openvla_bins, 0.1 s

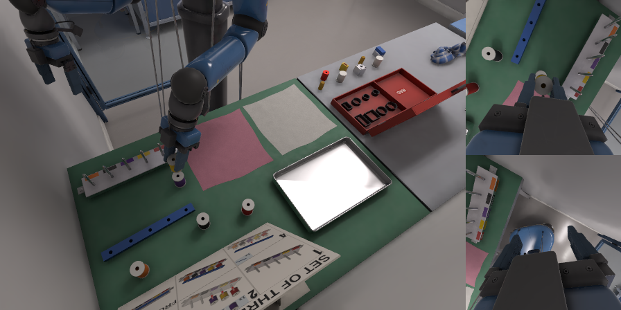R -497 -208 718, -12 70 70, -92 -35 19, 94. L -157 17 657, -29 73 62, -73 -59 35, 33. Base. Camera 1530, 2 -53 -85

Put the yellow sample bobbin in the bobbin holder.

128 128 128 128 128 128 255 111 120 131 128 129 130 73 128 128 128
